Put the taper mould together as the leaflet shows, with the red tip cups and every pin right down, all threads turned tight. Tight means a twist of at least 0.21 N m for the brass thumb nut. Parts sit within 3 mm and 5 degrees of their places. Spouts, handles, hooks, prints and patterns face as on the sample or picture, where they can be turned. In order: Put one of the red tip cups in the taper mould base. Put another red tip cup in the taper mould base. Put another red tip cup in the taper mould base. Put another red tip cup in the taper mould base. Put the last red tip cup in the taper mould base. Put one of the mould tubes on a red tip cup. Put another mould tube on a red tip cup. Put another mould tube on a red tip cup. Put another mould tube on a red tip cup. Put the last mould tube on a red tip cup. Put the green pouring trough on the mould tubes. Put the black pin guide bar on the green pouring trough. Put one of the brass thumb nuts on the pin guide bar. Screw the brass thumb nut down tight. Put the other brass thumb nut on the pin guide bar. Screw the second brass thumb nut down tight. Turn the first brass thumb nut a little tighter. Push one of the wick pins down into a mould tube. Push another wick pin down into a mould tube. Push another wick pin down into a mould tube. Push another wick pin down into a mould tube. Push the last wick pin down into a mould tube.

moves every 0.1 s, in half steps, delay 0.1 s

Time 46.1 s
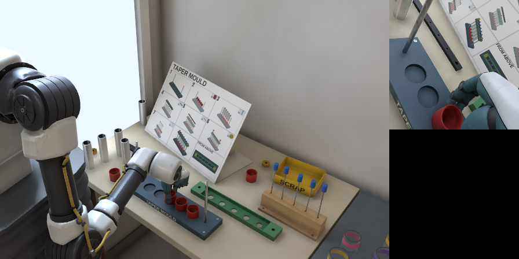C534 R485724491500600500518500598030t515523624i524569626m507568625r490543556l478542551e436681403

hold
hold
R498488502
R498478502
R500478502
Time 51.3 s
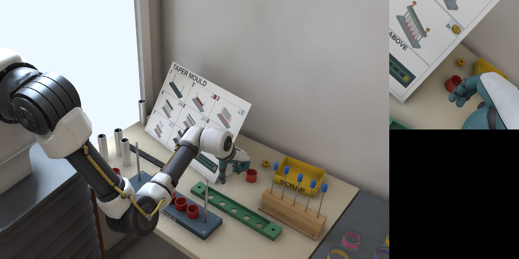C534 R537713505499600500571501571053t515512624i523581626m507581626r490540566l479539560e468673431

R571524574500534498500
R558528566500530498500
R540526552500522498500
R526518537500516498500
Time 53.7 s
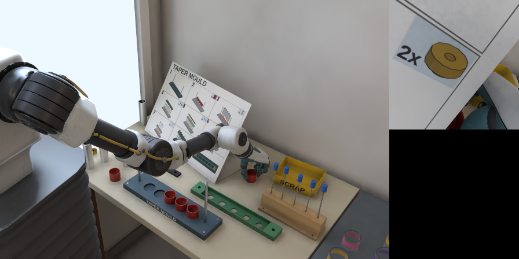C534 R554729522500600500587500549032t515522625i524569626m507569626r490540567l479539560e473660460

Rt501511497i499495498m499495497r500500497l501500497
Rt501512498m500495498r500500497
Ri500494499m500494499r500500497l501501497
Rr500500497
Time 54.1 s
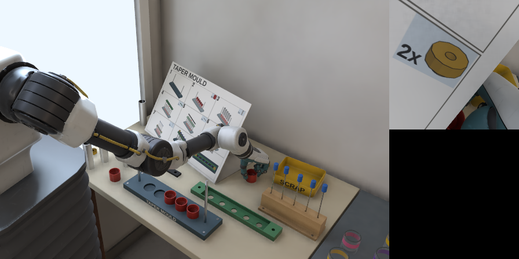C534 R554729522500600500587500549031t515523624i524568625m506569625r490540563l479539557e473660460

Rt500511498r500500497l500500498
Rr500500497l500500498
hold
Rm500495498r500501497l500501498
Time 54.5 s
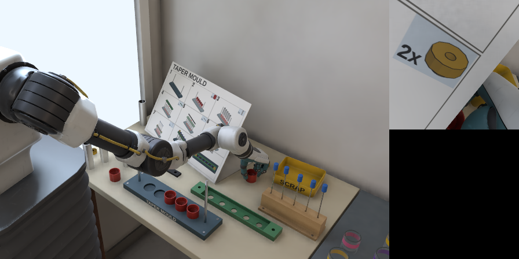C534 R554729522500600500587500549030t515523624i524568625m506568626r490540560l479540554e473660460

hold
hold
R498494498r499501498l500501498
hold
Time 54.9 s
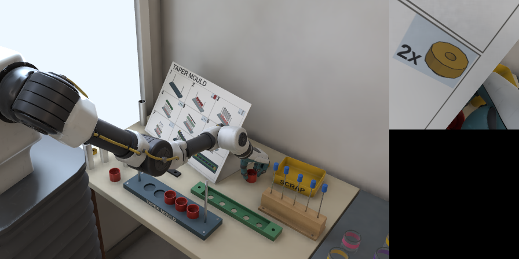C534 R554729522500600500587500549030t515523624i524568625m506568625r490541557l478541552e473660460

hold
Rr500502499
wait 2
R491482491500502500500
R484468480500506500500
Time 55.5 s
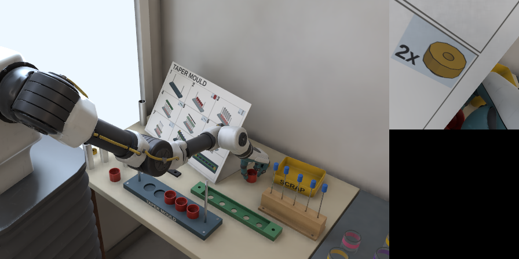C534 R554728521500600500587500549030t515523624i524568625m506568625r490543556l478542551e472661459

R467462459498512500500
R453462441498516500500
R441464426496518502500
R438460416496520502500
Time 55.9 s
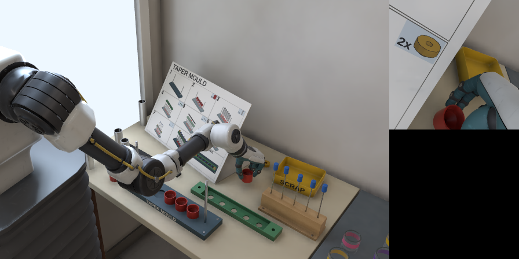C534 R546721511500600499591501541030t515523624i524568625m506568625r490543556l478542551e466671445

R436460413494520503500
R438462412492520501500
R443468420492518501500
R452474429492514499500
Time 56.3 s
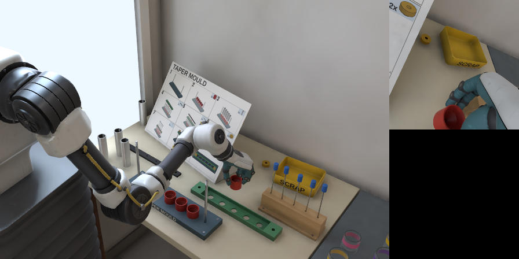C534 R535715495499600495596503529030t515523624i524568625m506568625r490543556l478542551e459677430

R464480446494510499500
R473486461496508500500
R483490476
R493494489498502500500
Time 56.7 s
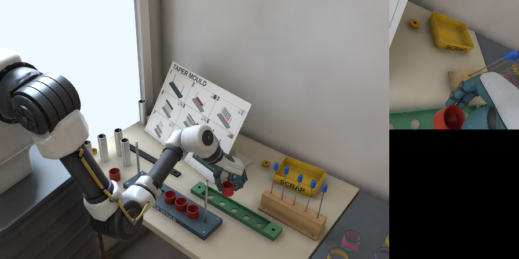C534 R529712486499600493597503523030t515523624i524568625m506568625r490543556l478542551e456679422

R498496498t502512498i498495499
hold
hold
hold
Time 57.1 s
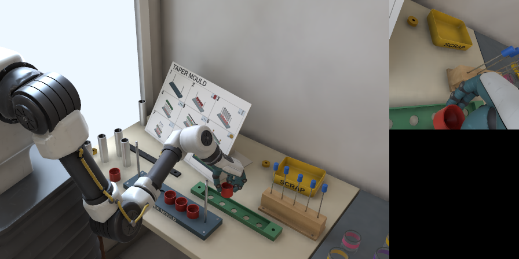C534 R529712486499600492597503523030t516523624i523569626m506568625r490543556l478542551e456679422

hold
R498498502
hold
R498498502
Rt500511497
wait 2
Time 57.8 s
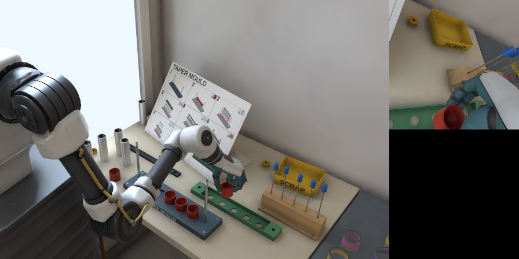C534 R529712486499600492597503523030t515523624i523569626m506568625r490543556l478542551e456679422

B500500501
B499500508
B498501520
B496502534
